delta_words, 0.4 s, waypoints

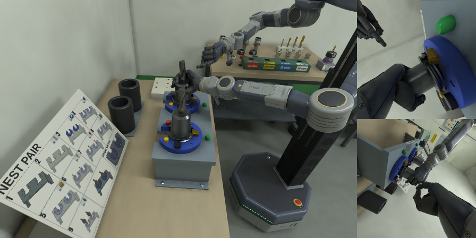R 100 380 909, -98 17 1, -1 0 -100, 0, tips 32 78 94, 29 110 121, 5 40 63, -10 38 59, -22 37 55. L -7 439 729, -95 32 -1, 2 4 -100, 28, tips 18 -18 123, 21 -74 126, 3 -48 115, -11 -44 110, -20 -30 94. Base. Camera 656, 2 64 77, 100 -3 0

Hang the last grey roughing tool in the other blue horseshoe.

R right 1 up 1 tipaway 0t500500500i500500500m500500500r499500500l500499501 L right 10 down 13 away 5 tipnear 1 cw 2 tipleft 1 close 15t497467492i500512499m502507496r502507492l508501497 B500500500
